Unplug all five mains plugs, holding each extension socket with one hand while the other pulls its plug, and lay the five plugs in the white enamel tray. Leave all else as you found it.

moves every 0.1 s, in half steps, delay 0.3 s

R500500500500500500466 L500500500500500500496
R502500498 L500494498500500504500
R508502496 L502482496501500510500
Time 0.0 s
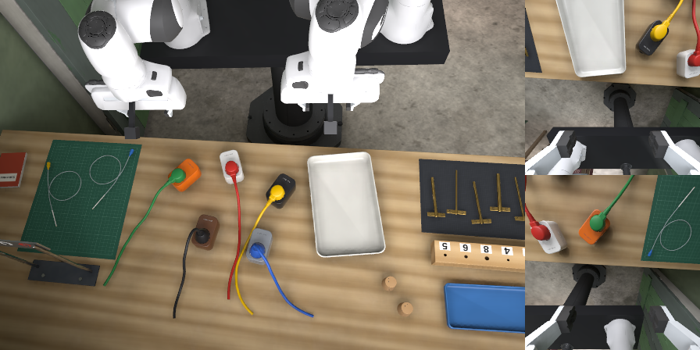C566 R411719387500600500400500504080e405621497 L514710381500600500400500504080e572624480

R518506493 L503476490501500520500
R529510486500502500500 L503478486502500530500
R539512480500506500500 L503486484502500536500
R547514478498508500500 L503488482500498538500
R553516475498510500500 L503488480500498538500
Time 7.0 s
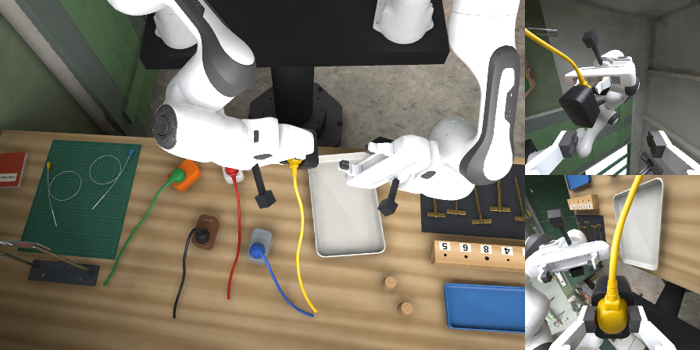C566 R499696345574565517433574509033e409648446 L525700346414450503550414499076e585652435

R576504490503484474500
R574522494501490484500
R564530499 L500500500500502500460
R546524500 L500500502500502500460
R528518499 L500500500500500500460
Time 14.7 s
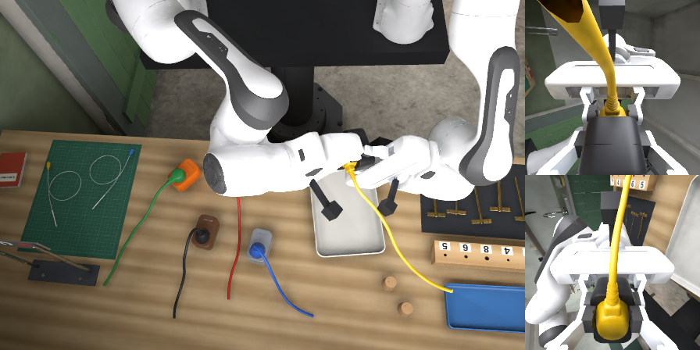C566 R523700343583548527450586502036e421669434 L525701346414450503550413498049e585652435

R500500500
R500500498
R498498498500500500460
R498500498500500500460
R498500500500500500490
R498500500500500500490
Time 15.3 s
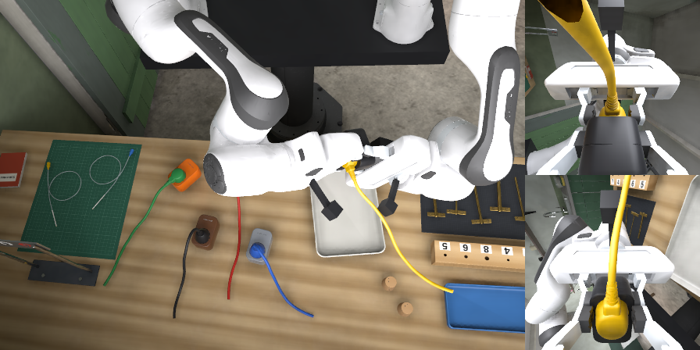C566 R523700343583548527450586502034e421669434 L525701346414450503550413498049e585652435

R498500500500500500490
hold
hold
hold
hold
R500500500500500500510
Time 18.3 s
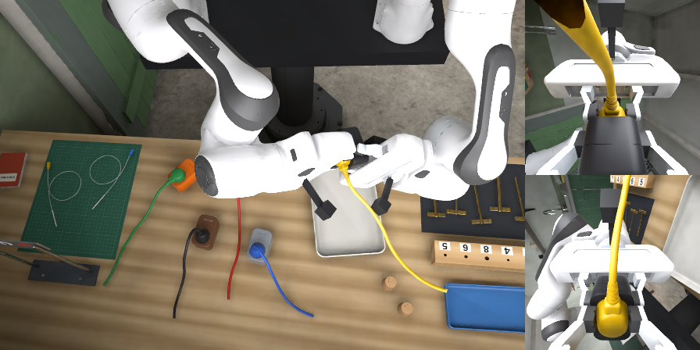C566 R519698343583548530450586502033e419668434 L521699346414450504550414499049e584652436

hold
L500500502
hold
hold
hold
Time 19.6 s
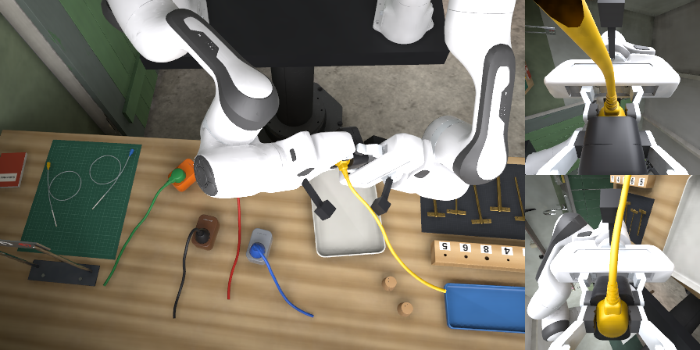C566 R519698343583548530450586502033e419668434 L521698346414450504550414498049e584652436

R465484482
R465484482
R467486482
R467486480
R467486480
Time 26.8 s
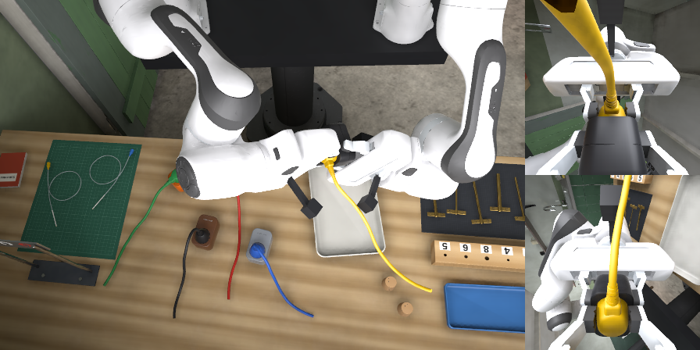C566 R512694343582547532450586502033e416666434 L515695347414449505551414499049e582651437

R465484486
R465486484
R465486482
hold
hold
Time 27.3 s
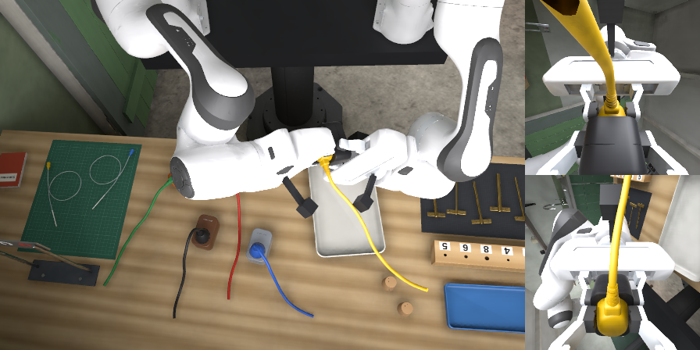C566 R510693343582547533450586502033e415666434 L512693347414449505551414499049e581650437

R471488481
hold
hold
R469488482
hold
hold
R469486480
R467486480
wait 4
R467486480
hold
hold
R465486478
hold
R465486478
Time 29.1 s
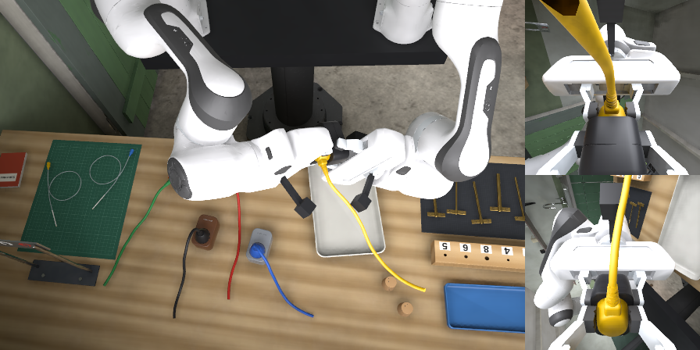C566 R509692343582547534450586502033e415666434 L511693347414449506551414499049e581650437

hold
hold
R463486478
hold
hold
R500500500500500500500 L500500500500500500500
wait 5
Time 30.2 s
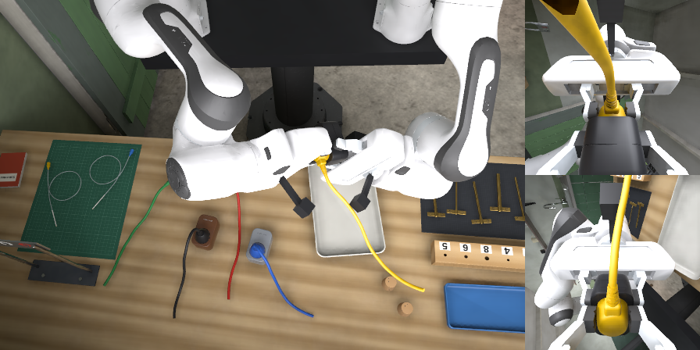C566 R509692343582547534450586502033e414666434 L511693347414449506551414499049e581650437

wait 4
R488494497
R476488493
R467484490
R465484486
R463484484
R461484484
R461484482
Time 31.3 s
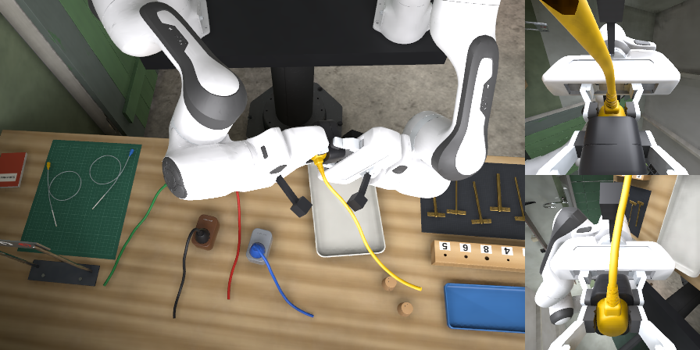C566 R507691344581547535450586502033e413665434 L509692347414449506551414499049e580650438

R461484480
R459484478
R457482478
R457482478
R473490489
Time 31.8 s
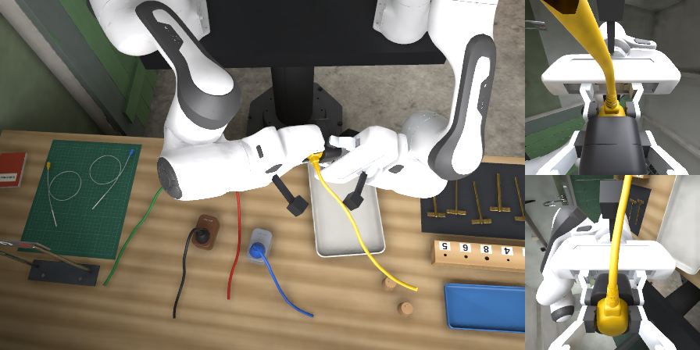C566 R505690344581546535450587502033e413665435 L508691347414449507551414499049e579650438

R488494497
R480488491
R484490493
hold
R502500502
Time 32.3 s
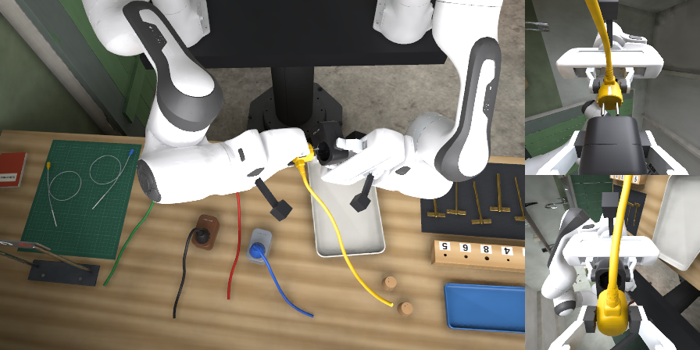C566 R496686340582547534450586502033e411666434 L511693347414449506551414499049e581650437

hold
hold
hold
hold
hold
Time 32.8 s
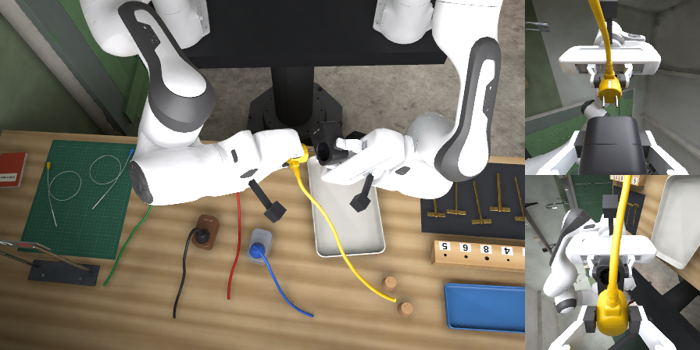C566 R496686340582547534450587502033e410666434 L511693347414449506551414499049e581650437

hold
hold
hold
hold
hold
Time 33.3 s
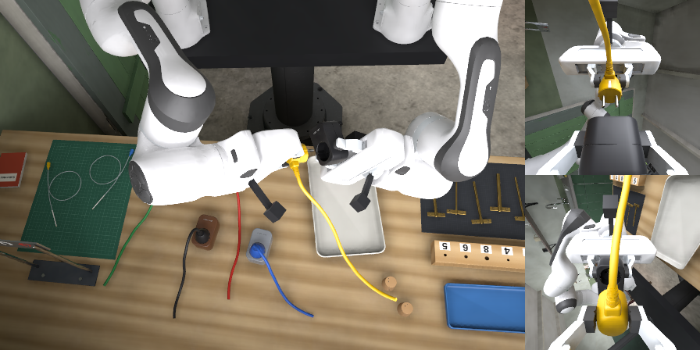C566 R496686340582547534450586502033e410666434 L511693347414449506551414499049e581650437

hold
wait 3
R508512498498500502500 L516500499
R516528497494500506500 L536500498
R534548500489498515500 L566500495
R546560504481498525500 L584500496
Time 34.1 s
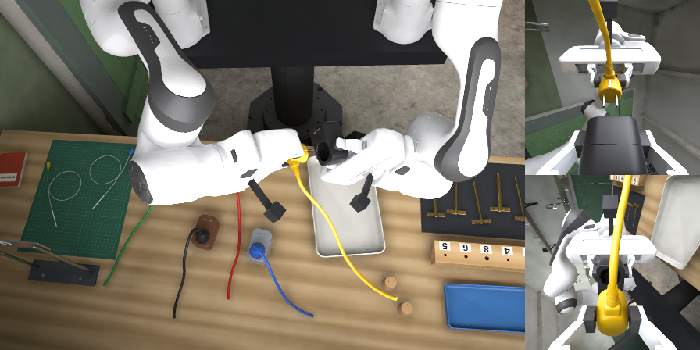C566 R496686339581547534449586501033e411666434 L512693347414449506551414499049e581650437

R552566507478498531500 L600500495
R550562507476498531500 L602500495
R546560506476498531500 L600500493
R546562508476498531500 L600502493
R546564508476498533500 L600500493
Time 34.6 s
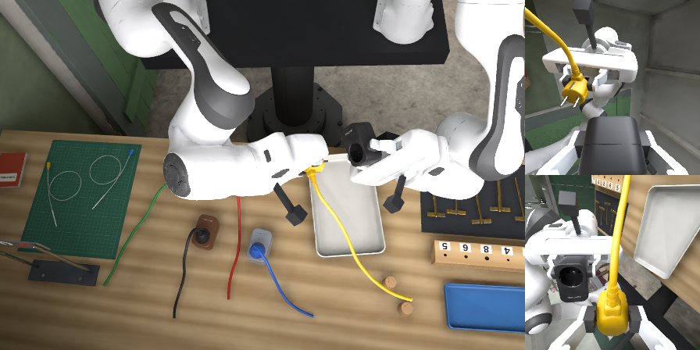C566 R506700340570566528434574489033e420666435 L532693345414449505551414498049e589650437

R544564508474498533500 L596500495
R546566508476498531500 L586500496e526516493
R542564506476498531500 L568500496
R540566506476498531500 L544498496
R542566508474496531500 L528500499
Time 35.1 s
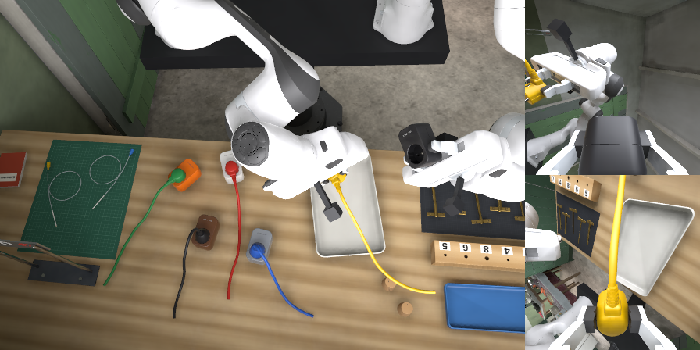C566 R520719342543589511415545472033e433668438 L561693343414449506551414499049e598653436

R538570506474496531500 L512498499
R534572504476498531500
R530580504479500525500
R526588503485498519500
R514586501491498511500 L500500500
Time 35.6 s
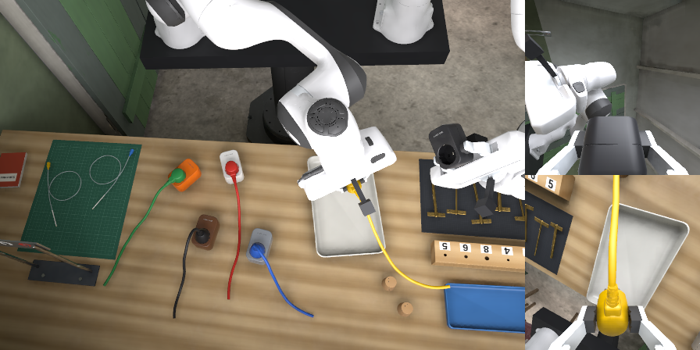C566 R530738344515598491408511464033e447677442 L568693343414449506551414499049e601655435

R504576500
R500552498
R502534500
R500516500
R500506500500500500519
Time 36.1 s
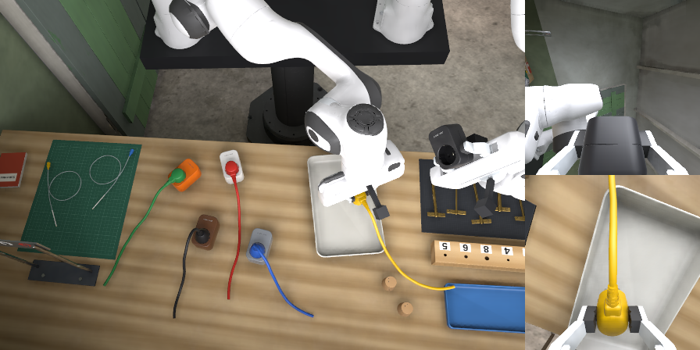C566 R533758344506598484407500462033e453689442 L568693343414449506551414499049e601655436

hold
hold
hold
hold
hold
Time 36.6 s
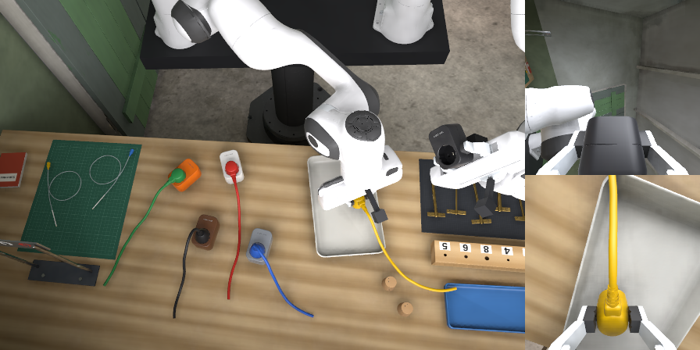C566 R534760344507598483407500462037e453690442 L568693343414449506551414499049e601655435

R500500500
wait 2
R500484502
R498462504502500500518
R494430504504502496500
R490414505507502490500
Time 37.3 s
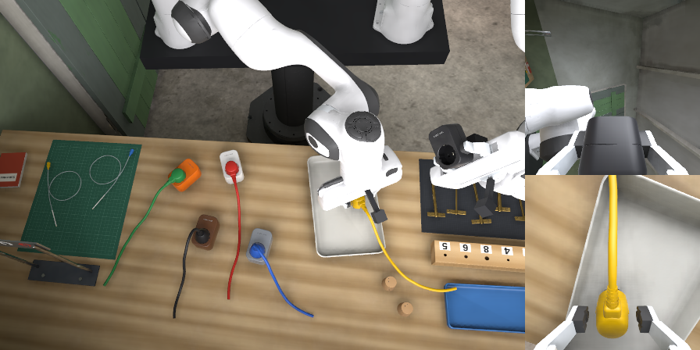C566 R534760344507598484407500462052e453689442 L568693343414449506551414499049e601655435

R486416505513502479500
R482432505519502473500
R478442503523504471500
R478442503522504469500 L498500500
R478440503522502469500 L484502501
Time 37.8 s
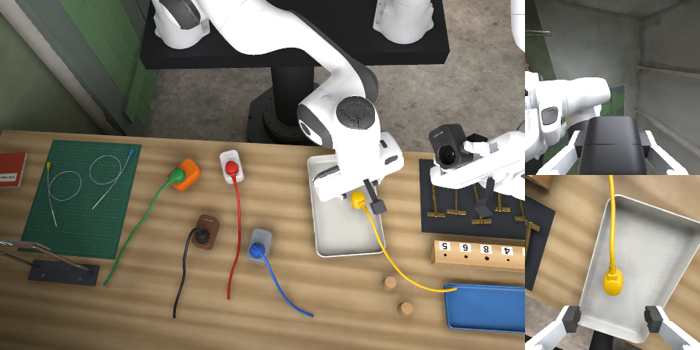C566 R531741346517598490408513464070e445674442 L568693343414449506551414499049e601655435

R476440501522502469500 L466504502
R474442501522504469500 L440508505
R474442501522504469500 L420514506502498500500
R474440501522502469500 L406516507
R474442501524502469500 L404516507502498498500
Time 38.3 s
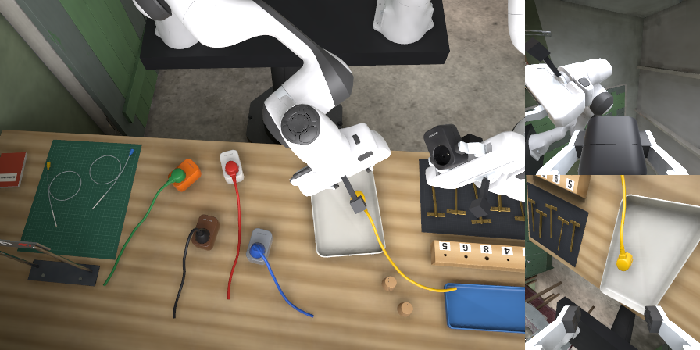C566 R526726347544589508415544472070e432665440 L563694343414449506551414499049e599654435

R472440503522504469500 L406516507
R472440503522504469500 L408514507
R474438503522502469500 L420514506e466498498
R480442505523502471500 L436512503502498498500
R497450514519502473500 L456508502
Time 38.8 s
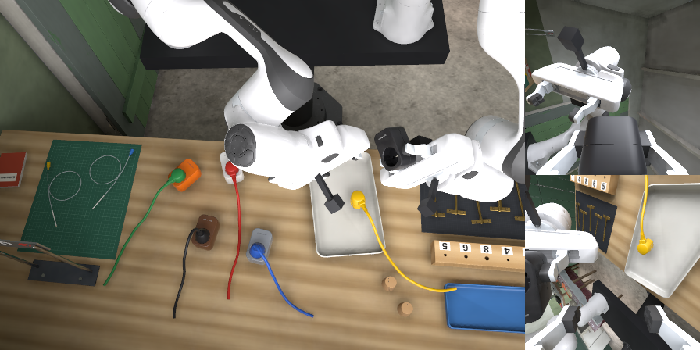C566 R519709347568570522431571487070e420660438 L538698345414449505551414499049e590652435

R519464523515502477500 L474502503
R539494524509500488500 L488502501
R547516520504500496500
R541524516
R522514509
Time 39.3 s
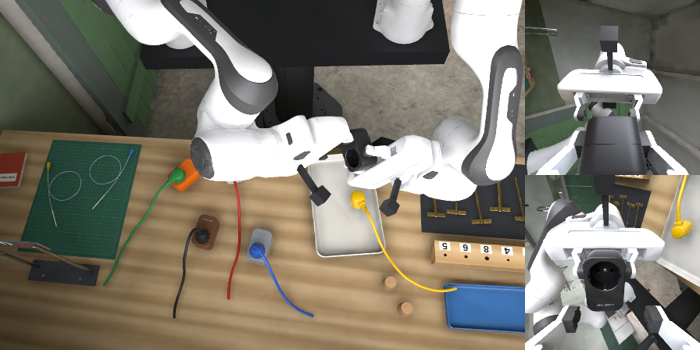C566 R518697351583548530450586501070e415659438 L525700346413450503550413498049e585652435

R508506504
L500500500
R500500500
R500500498500500500460
R500500500500500500460
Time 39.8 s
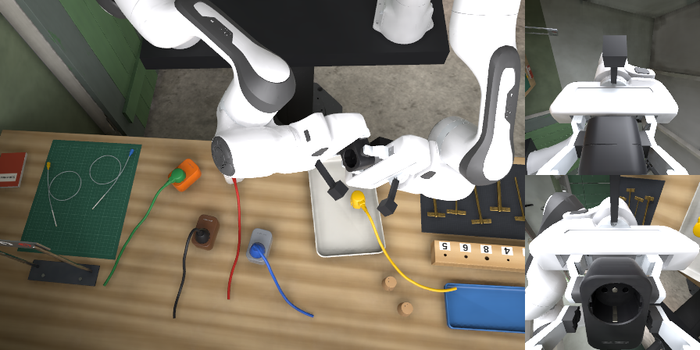C566 R526701354583547530450587502070e418660438 L525700346413450503550413498049e585652435

R500502500500500500460 L502500500
hold
R502500500500500500460
R502498500500500500460
R500498500500500500490 L498500500
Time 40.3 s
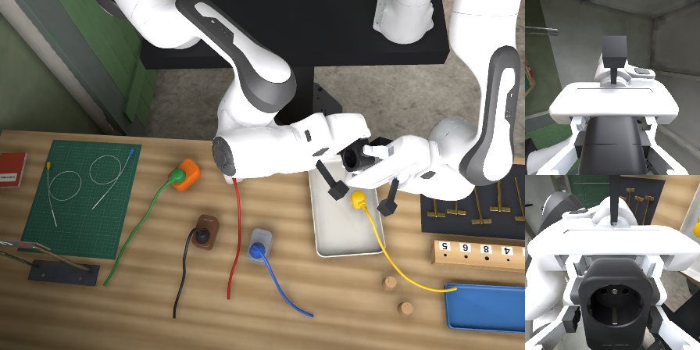C566 R526701354583547530450587501055e418660438 L525700346413450503550413498049e585652435

R500498500500500500490
R500498502500500500490
hold
hold
hold
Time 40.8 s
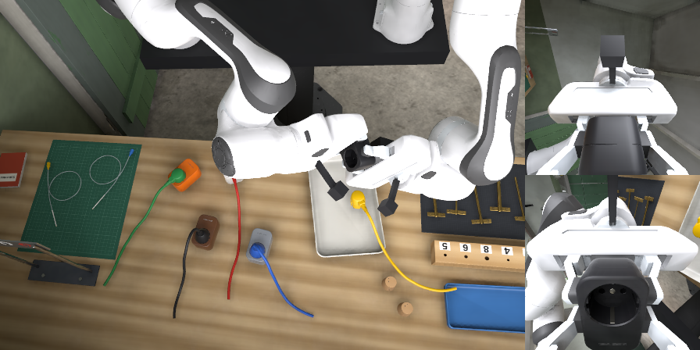C566 R526701354583547530450587502050e418660438 L525700346413450503550413498049e585652435

hold
hold
R502500500 L500502500500500500527
hold
hold
L498500500
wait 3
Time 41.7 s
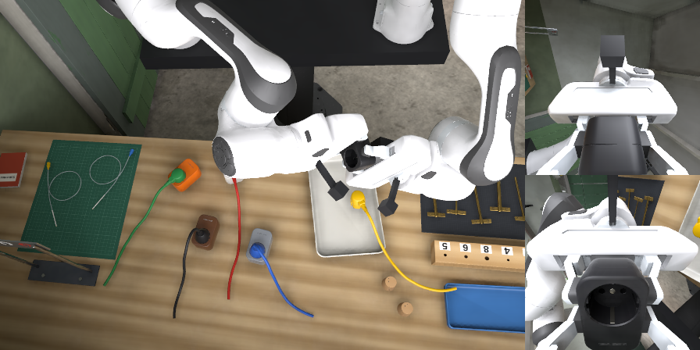C566 R526701354583547530450587502050e418660438 L525700346413450503550413498073e585652435

hold
R492496500
R478486501
R454476500500502502500
R428470502500504508500e455456522
R420478502499508514500
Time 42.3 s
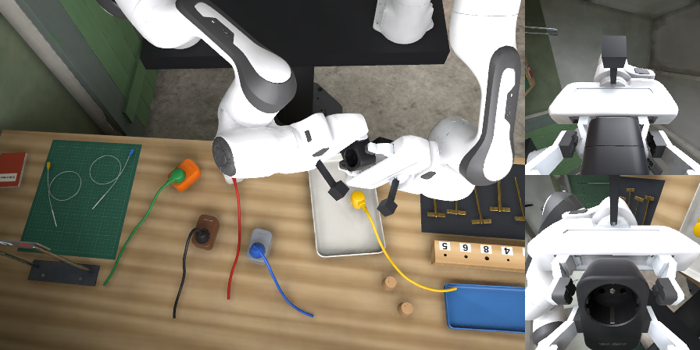C566 R524700354583547530450587502050e416659438 L525700346413450503550413498076e585652435

R428500504497514522500
R444524507498518530500
R452538506498520532500 L500500500
R458546502498520532500
R466550504498520532500
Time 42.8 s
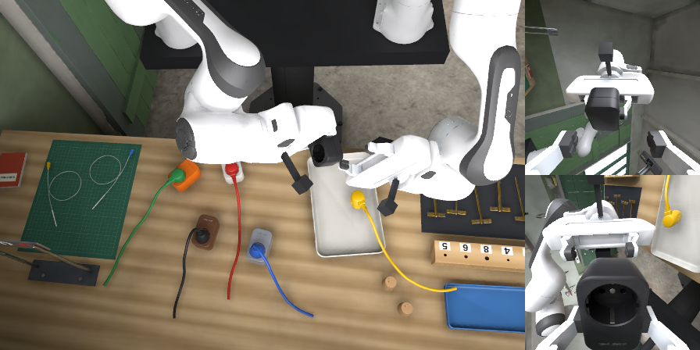C566 R506698355577560521438578507050e408646447 L525700346413450503550413498076e585652435

R470554504496520532500
R474556503496520530500
R478558501496520530500
R482558503498520532500
R486558503498520532500
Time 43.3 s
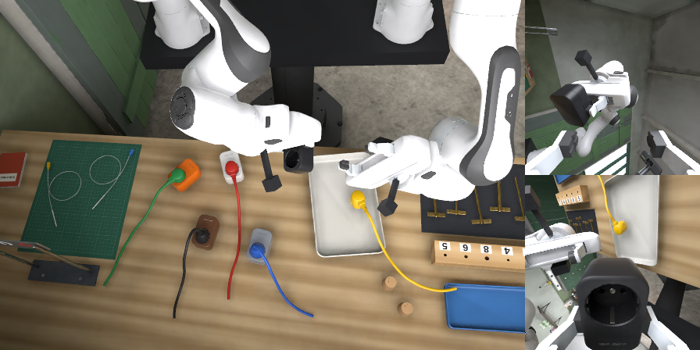C566 R497710356562578508422560518050e411640454 L525700346414450504550413498076e585652435

R486560503496520532500
R486562501496518530500
R490562503496518530500
R490562501496520532500
R494560500496520532500
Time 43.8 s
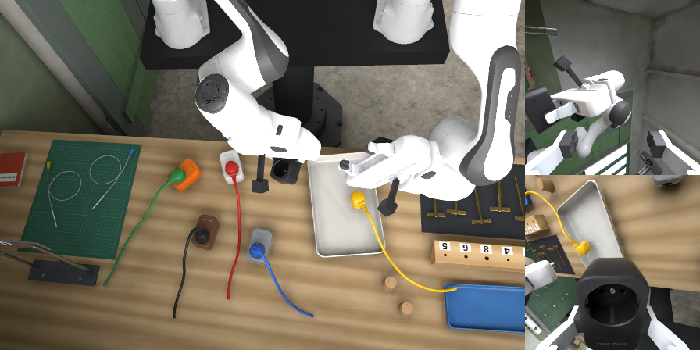C566 R491726356537593497413536533050e418640455 L525700346413450503550413498076e585652435

R494560500496520530500
R494562502496520530500
R496568502497518528500
R498580502497514524500
R498584500497508518500
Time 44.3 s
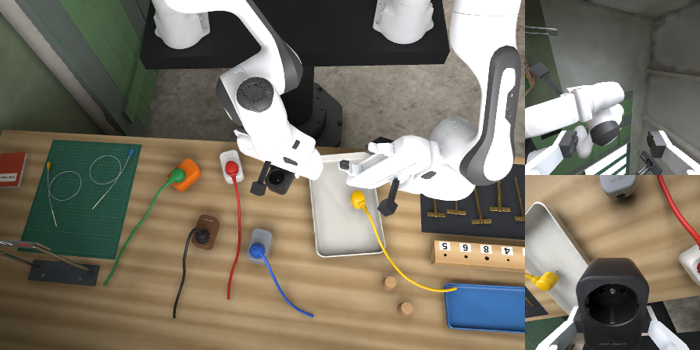C566 R488742356509599490414512550050e427645453 L525700346413450503550413498076e585652435

R500576500498504508500
R502558500
R500540502
R502520502 L500500500
R502508500
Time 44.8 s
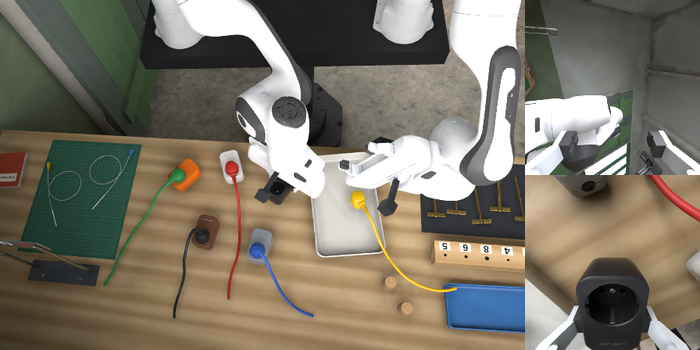C566 R488764357492599489418499558050e435655448 L525700346413450503550413498076e585652435

R500506500500500500514
hold
hold
hold
hold
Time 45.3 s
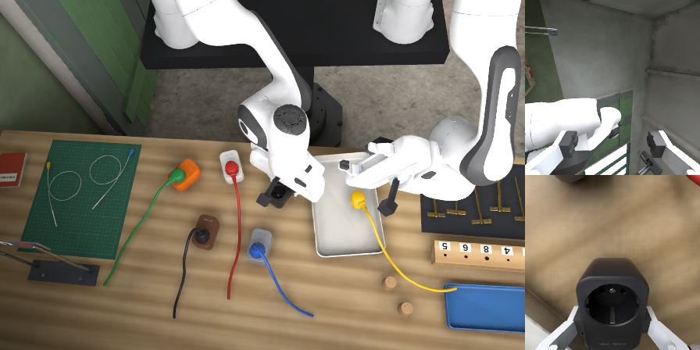C566 R488766357492599489418500557050e435656447 L525700346413450503550413498076e585652435

hold
hold
hold
hold
R500484500
R500462500500498500482
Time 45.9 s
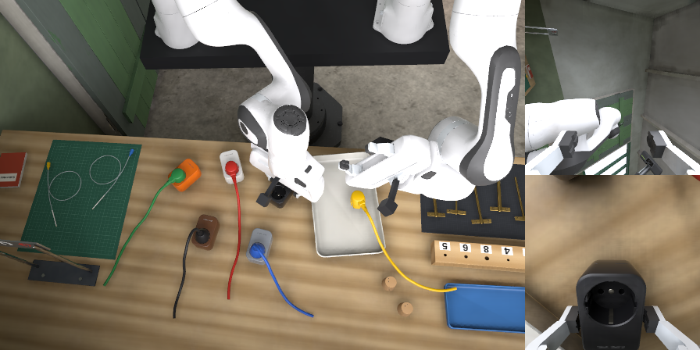C566 R488767357492599489418500557064e436656447 L525700346413450503550413498076e585652435

R494434500500494500500
R486424505500488500500
R474434507502478500500
R465456512504470500500
R455472512504466500500
